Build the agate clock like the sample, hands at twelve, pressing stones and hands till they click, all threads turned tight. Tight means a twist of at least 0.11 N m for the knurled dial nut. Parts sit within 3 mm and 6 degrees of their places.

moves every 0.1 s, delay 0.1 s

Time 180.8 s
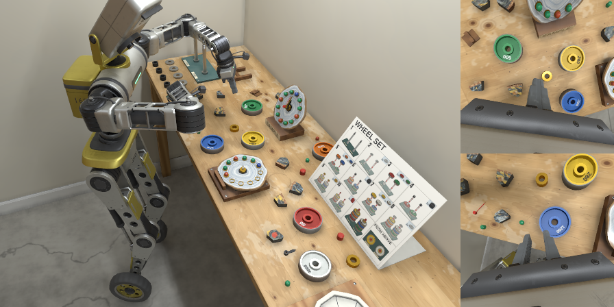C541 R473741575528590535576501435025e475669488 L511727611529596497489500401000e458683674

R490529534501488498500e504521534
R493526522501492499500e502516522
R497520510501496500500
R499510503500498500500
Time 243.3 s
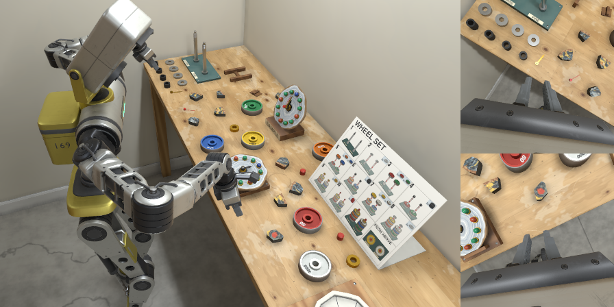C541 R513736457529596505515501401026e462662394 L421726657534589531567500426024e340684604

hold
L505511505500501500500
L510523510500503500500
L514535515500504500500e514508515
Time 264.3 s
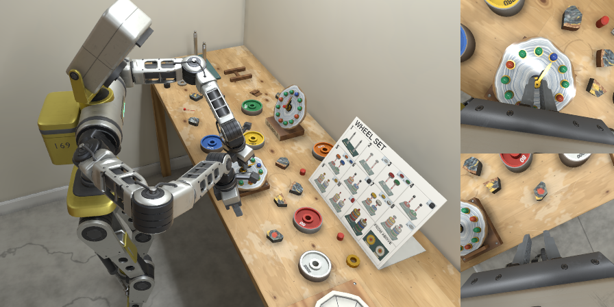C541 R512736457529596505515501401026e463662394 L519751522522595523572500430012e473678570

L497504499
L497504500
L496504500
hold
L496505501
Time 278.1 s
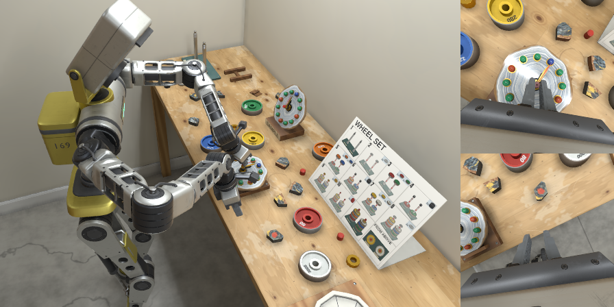C541 R512736457529596505515501401026e462662394 L519747523533589533570500429010e472682569

hold
L500503500
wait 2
L501503499
L501503498
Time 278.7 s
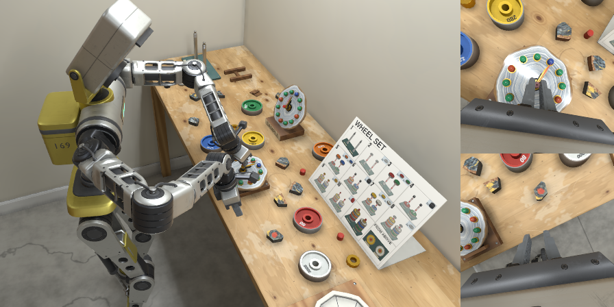C541 R512736457529596505515501401026e462662394 L519747523533589532570500429010e472682570

L500503498
L499503498
L498503499
L497503500
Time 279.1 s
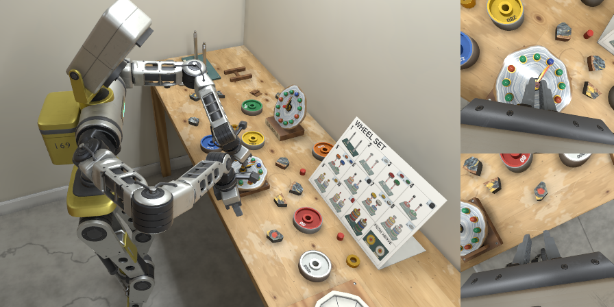C541 R512736457529596505515500401026e462662394 L519747523533588533571500429010e473682569

L498502502
L499500502
L500500503
L500500504
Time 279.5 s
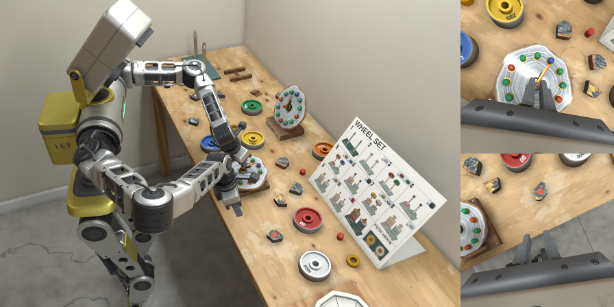C541 R513736457529596505515501401026e462662394 L518748523533589532570499429010e472682570

L501500504
L502500504
L503500503
L504500503
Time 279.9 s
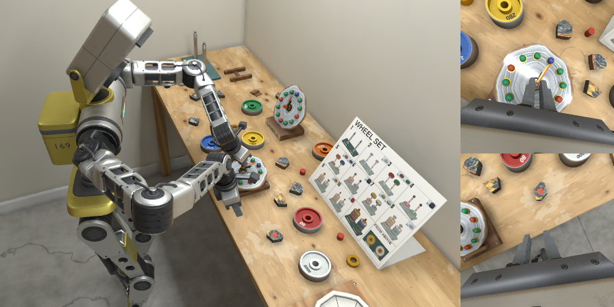C541 R512736457529596505515501401026e462662394 L519748523533589531570499429010e472682570

L503500502
L503500501
L503500500
L502500500
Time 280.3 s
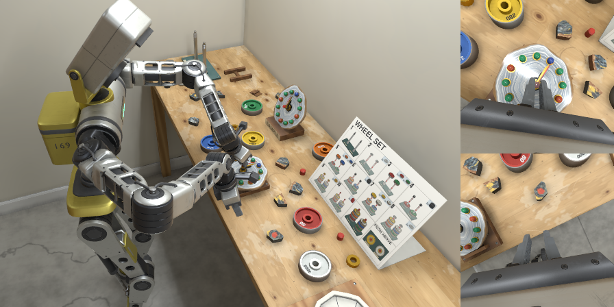C541 R512736457529596505515501401026e462662394 L519748523532589532570500429010e472682569

L501500500
L500500501
L500499502
hold
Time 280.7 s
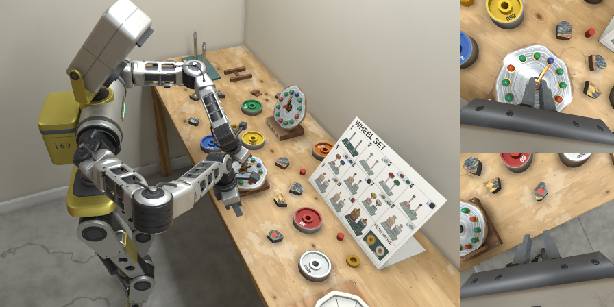C541 R513736457529596505515501401026e462662394 L519748523533589532570500429010e472682569

hold
hold
L501503501
L501505501
L500507501
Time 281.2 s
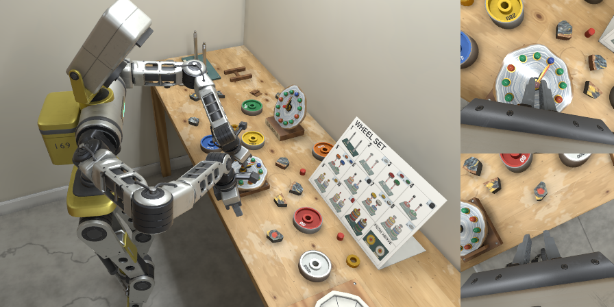C541 R512736457529596505515501401026e462662394 L519749523533589532570500429010e472682570

L500508501
hold
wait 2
L501503502
L500500502500500501512
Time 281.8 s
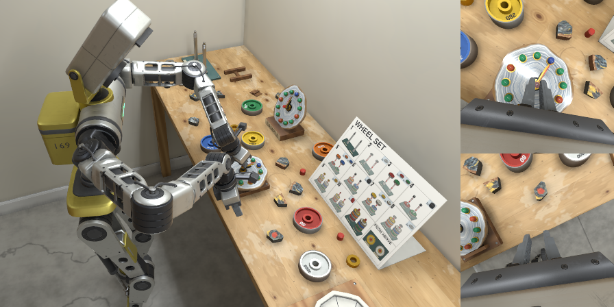C541 R512736457529595505515501401026e462662394 L519749523534588532570499429010e472683569

L500499501
hold
hold
L500498500
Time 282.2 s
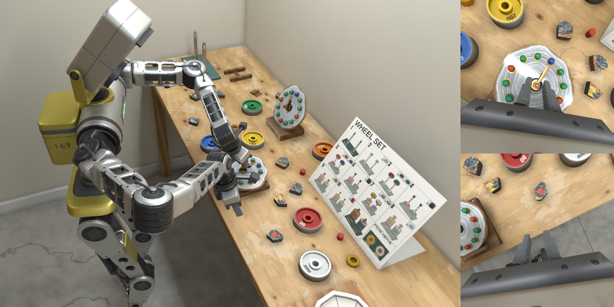C541 R513736457529596505515500401026e462662394 L519749523533589532570500429022e472682570

L500489501
L499479504500501500538
L493475515499505501500
R500500500500500500534 L487478529499509503500
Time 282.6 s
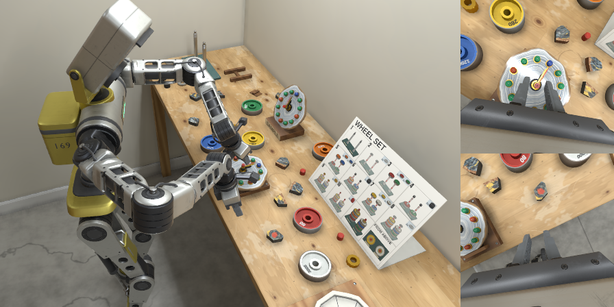C541 R513736457529596505515501401026e462662394 L518743524533589532569500428046e472680571

L484483539498512503500
L481489543498513504500
L480491544498514504500e473488553
L480490543499514504500
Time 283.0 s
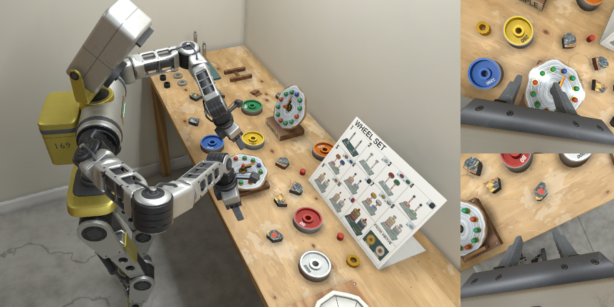C541 R513736457529596505515501401060e462662394 L511736541534591523555500417060e466674591

L480490544499514504500
L480491544498514504500
L480491544498514504500
L480490543499513504500
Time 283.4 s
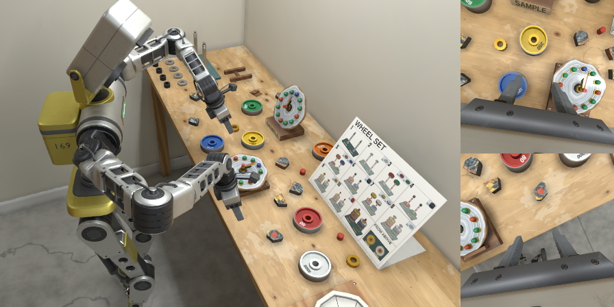C541 R513736457529596505515501401060e462663394 L503732560533593513536500407060e451671612

L481491541499513504500
L483492538499512503500
L487493530499509503500
L491495520499506502500
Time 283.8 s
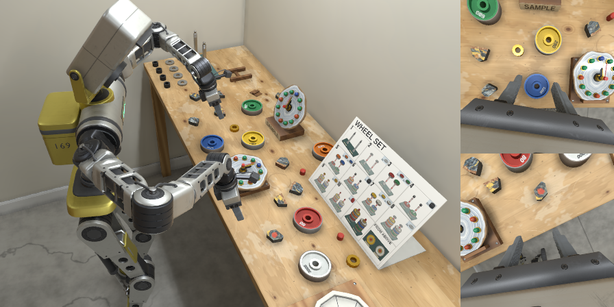C541 R513736457529596505515501401060e462663394 L495728577531595506519500402060e432672626

L496498510500503501500
hold
hold
hold
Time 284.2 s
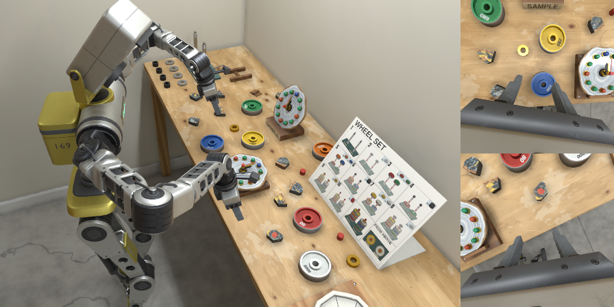C541 R513736457529596505515501401060e462663394 L493727580530595504515500401060e426672629

hold
hold
hold
hold
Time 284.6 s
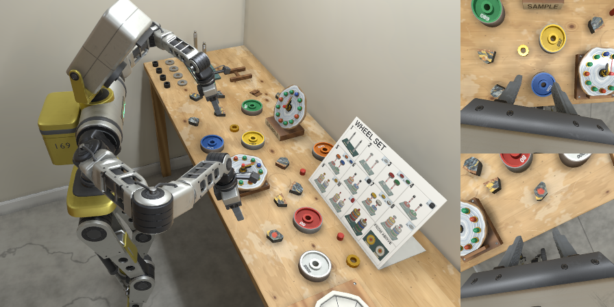C541 R513736457529596505515501401060e462663394 L494727580530595504515500401060e426672629

hold
hold
hold
hold
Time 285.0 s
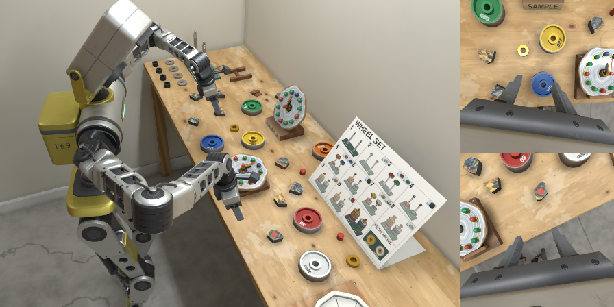C541 R513736457529596505515501401060e462663394 L494727580530595504515500401060e426672629

done
